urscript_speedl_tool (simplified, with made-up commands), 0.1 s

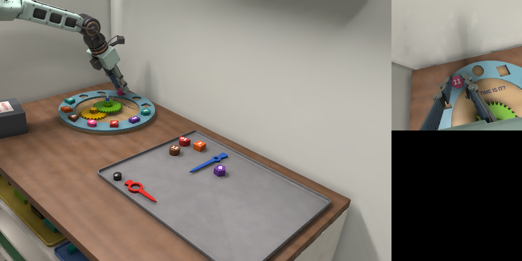R -240 585 1438, 32 87 37, 76 0 -65, 30. Base. Camera 639, 4 46 89, 100 -8 0

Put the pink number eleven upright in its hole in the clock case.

speedl(in_tool([-0.012, 0.006, 0.023, 0.00, 0.00, 0.00]), a=5)
rq_move(253)
set_base([0.000, 0.000, 0.00])
